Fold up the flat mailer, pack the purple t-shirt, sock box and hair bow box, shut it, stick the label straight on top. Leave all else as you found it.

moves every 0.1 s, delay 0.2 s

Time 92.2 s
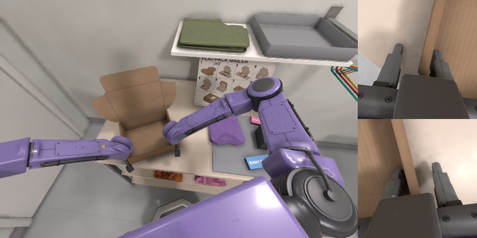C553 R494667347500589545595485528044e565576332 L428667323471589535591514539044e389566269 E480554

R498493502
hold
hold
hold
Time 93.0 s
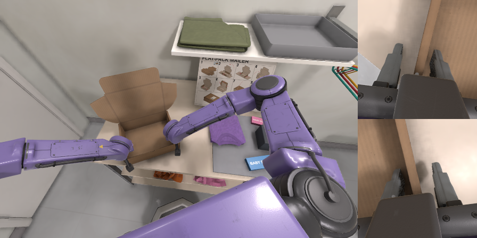C553 R493664347497588547595488529044e567574330 L429664323471588538591512541044e389564266 E480554

R500500499 L500500498
hold
hold
L500501499
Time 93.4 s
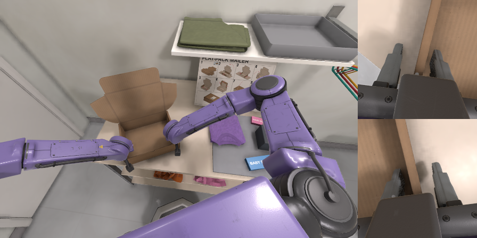C553 R493664347497588547595488529044e567574331 L429664323471588538591512541044e389565266 E480554

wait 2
R498484500499499503540 L501484500501502497500
R497467499498497506540 L503467501502503494500
R495450498497495509535e531479493 L505449502503505491500e480474471
R497445497497492509500e537479489 L506444501503506490500e479475467
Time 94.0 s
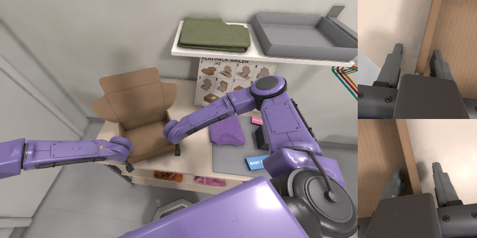C553 R493664346497588547595488529059e568574330 L429664322472588538591512540044e388564266 E480554

R511456500498482504500e548486483 L505456501503505492500e483484473
R527472503499470498500
R541487506501460493500
R548494507502455490500
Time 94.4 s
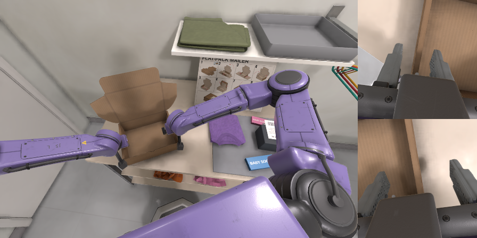C553 R493648346486589543593497537094e578568328 L430648323482589542593502536044e382557257 E480554

R551496507503453490500 L501499501
R551496506504452489500
R551497505504452489500
R551497505504452489500
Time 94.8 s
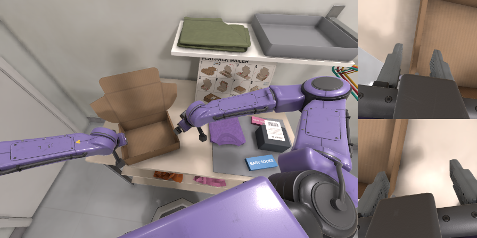C553 R506645348476590536569490572094e597567318 L431646323484589543594500535044e381556255 E480554

R552497506504452489500
R553497506504452488500
R553497506503452488500
R554497505503452488500
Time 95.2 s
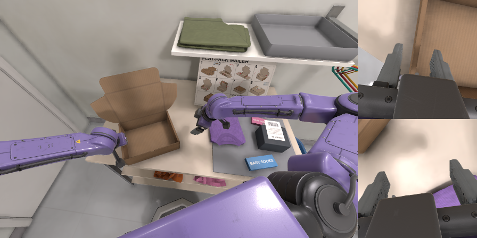C553 R521644350471592526524481595094e612569305 L431646323484589543594500535044e381556255 E480554

R554497506503452488500
R554497506503452489500
R554497506504452489500
R555498506503452489500
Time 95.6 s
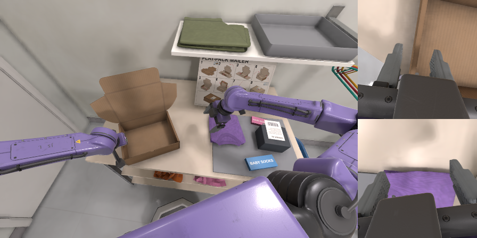C553 R538643352472595515473478594094e619572295 L431646323484589543594500535044e381556255 E480554

R557501506504452488500
R558505507503453488500
R559514507503454488500
R560523507503457489500
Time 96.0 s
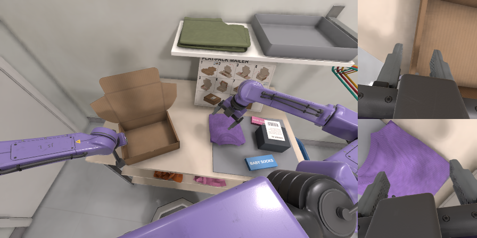C553 R554642354478597506429480568094e622574289 L431646323484589543594500535044e381556255 E480554

R558531506503461490500
R554534506502466492500
R539526504502476494500
R523516503501486496500
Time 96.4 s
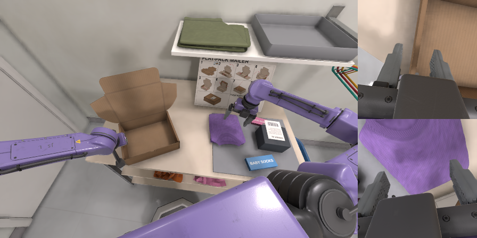C553 R572648356488599501405488528094e623576286 L431646323484589543594500535044e381556255 E480554

hold
R503502500
hold
hold
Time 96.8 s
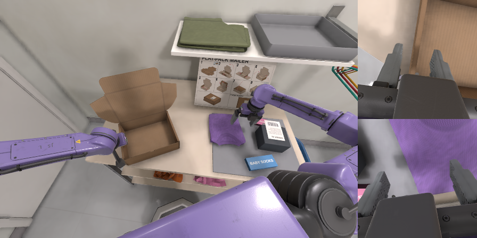C553 R582654358493600500401493507094e623576286 L431646323484589543594500535044e381556255 E480554

hold
hold
R499499500
R499499501
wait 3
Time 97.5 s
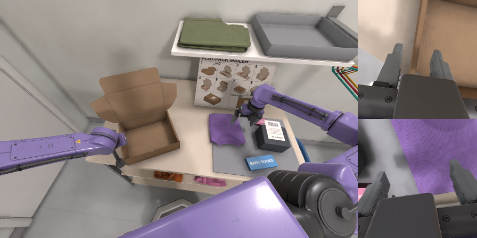C553 R582654358493600501400493507094e623576286 L431646323484589543594500535044e381556255 E480554

hold
R498513500500498500500
R496526500500496500500
R496535500
R498535500
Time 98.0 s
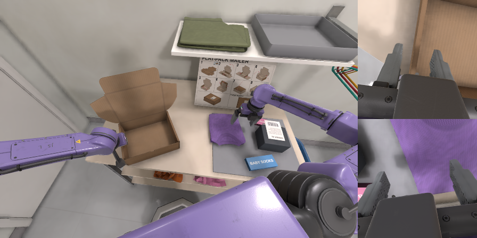C553 R582655358493600501400493507094e623576286 L431646323484589543594500535044e381556255 E480554

R500528500
R500520500
hold
hold
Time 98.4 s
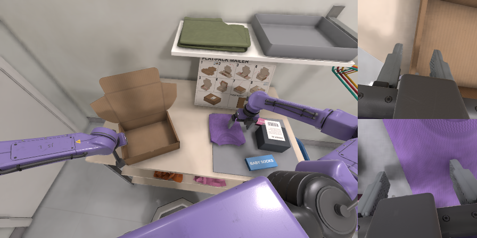C553 R581665358493600500400493504094e621575291 L431646323484589543594500535044e381556255 E480554

R500503500
R500502500500500500500
hold
hold
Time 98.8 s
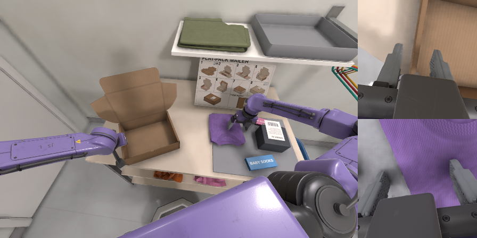C553 R581667358493600500400493504094e620574292 L431646323484589543594500535044e381556255 E480554

R501501499500500500492
hold
R501501499500500499492
hold
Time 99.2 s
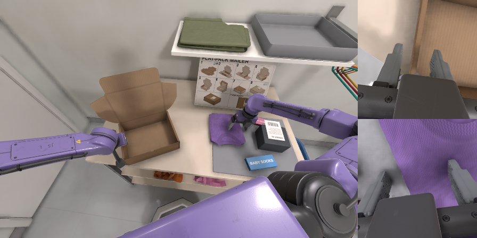C553 R581668358492600501400492504086e620575292 L431646323484589543594500535044e381556255 E480554

R501501500500500499492
hold
R502502500499500499492
hold
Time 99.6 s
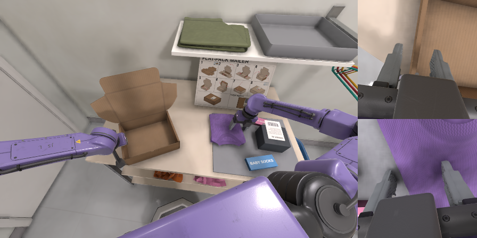C553 R581667358492600501400492503071e621575292 L431646323484589543594500535044e381556255 E480554

R502502499499500499492
R502502499500500499500
R503502499500500499492
hold
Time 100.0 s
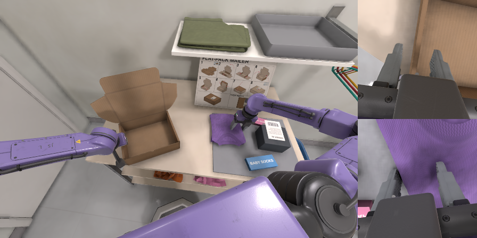C553 R581667358492600500400492503056e620574292 L431646323484589543594500535044e382556255 E480554

R503503500500500499492
R503503500
R503504500499500498492
hold
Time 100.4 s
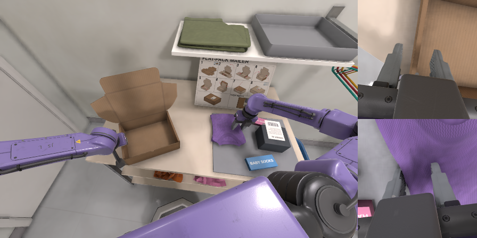C553 R581667358491600501400491503041e621575292 L431646324484589543594500535044e382556255 E480554

R504504499499500498492
hold
R504505499499500499492
R504505499
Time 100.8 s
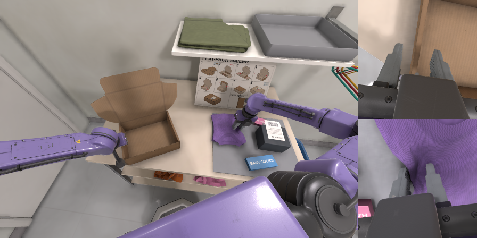C553 R580667359492600501400492503027e621574292 L431646324484589543594500535044e382556255 E480554

R504506499499501498492
hold
R504507499499500498494
hold
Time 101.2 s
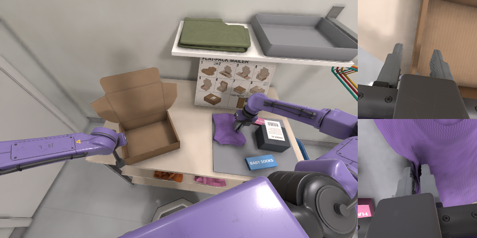C553 R581666359491600501400491503014e621575292 L431646324484589543594500535044e382556256 E480554

R502505500500500499497
R500503499 L500500500
hold
L500500500
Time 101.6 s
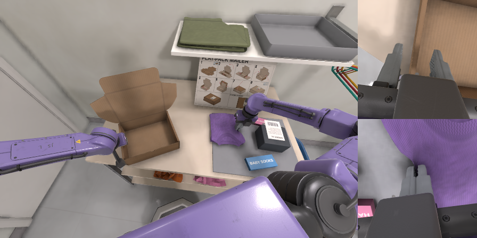C553 R581667358492600501400492503004e620575292 L431646323484589543594500535044e381556255 E480554

R501504499499500500497
hold
hold
hold
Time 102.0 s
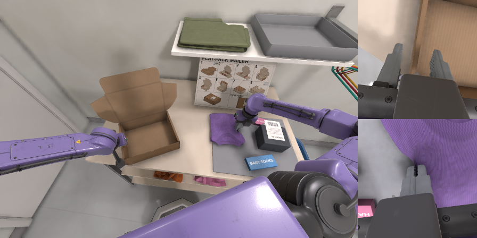C553 R581667359493600501400493504004e620575292 L431646323484589543594500535044e381556255 E480554

L501500501
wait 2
R499485499
R497466498500500500500
R494449498501500500500
R493440498
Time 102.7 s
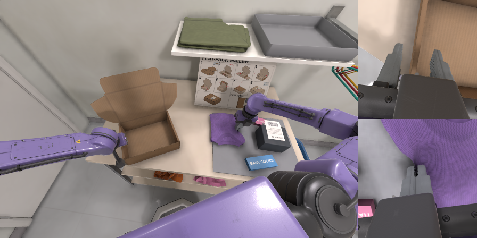C553 R581666358493600501400493504004e621575292 L431646323484589543594500535044e381556255 E480554

R492437498501500499500
R491437498501500499500
R488437498501501500500
R486440497501502500500
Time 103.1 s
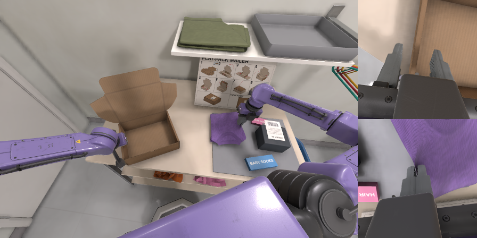C553 R579651358493600502400493504004e623576285 L431646323484589543594500535044e381556255 E480554

R488455497501502500500
hold
hold
hold
